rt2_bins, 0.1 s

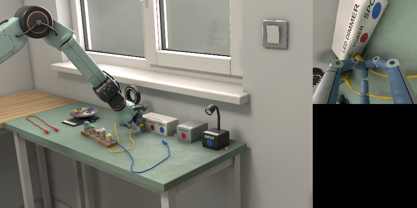R 673 -9 24, 61 18 -77, -78 -1 -62, 0, tips 0 -6 130, 8 4 134, -9 4 133. Base. Camera -294 -1435 601, 58 77 -27, 79 -61 -6

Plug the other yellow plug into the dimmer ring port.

0 131 129 128 128 128 128 255 128 128 128 128 128 128 128 128 128 128 128 128
